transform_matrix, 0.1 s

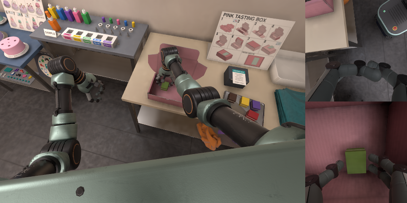R 627 -153 44, 0 0 -100, 42 91 0, 48, tips 0 -33 146, 12 32 147, -12 32 147. L 537 197 140, 5 -35 -94, -82 52 -23, 5, tips 0 30 138, 12 22 98, -12 -6 141. Base. Camera 121 -8 747, 48 -6 -87, -13 -99 0
right matrix: -0.910 0.415 0.001 0.627 0.415 0.910 0.002 -0.153 0.000 0.002 -1.000 0.044; gripper: 0.048; thumb: 0.000 -0.033 0.146; index: 0.012 0.032 0.147; middle: -0.012 0.032 0.147
left matrix: -0.565 -0.824 0.046 0.537 -0.782 0.517 -0.348 0.197 0.263 -0.232 -0.936 0.140; gripper: 0.005; thumb: 0.000 0.030 0.138; index: 0.012 0.022 0.098; middle: -0.012 -0.006 0.141
base: 0.000 0.000 0.000

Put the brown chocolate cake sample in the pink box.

right matrix: -0.910 0.414 0.001 0.612 0.414 0.910 0.001 -0.152 0.000 0.001 -1.000 0.077; gripper: 0.049; thumb: 0.000 -0.034 0.146
left matrix: -0.565 -0.823 0.046 0.537 -0.782 0.517 -0.348 0.197 0.263 -0.233 -0.936 0.140; gripper: 0.004; index: 0.012 0.021 0.098
